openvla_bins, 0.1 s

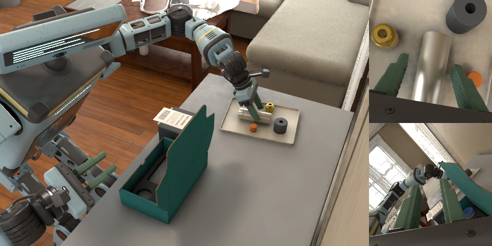R -174 90 884, 70 -54 47, 66 74 -14, 26. L 265 -40 1435, 49 75 44, -32 63 -71, 58. Base. Camera 949, -2 -76 -65

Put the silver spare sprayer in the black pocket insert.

128 128 128 128 128 128 60 128 128 129 128 128 128 135 128 128 128
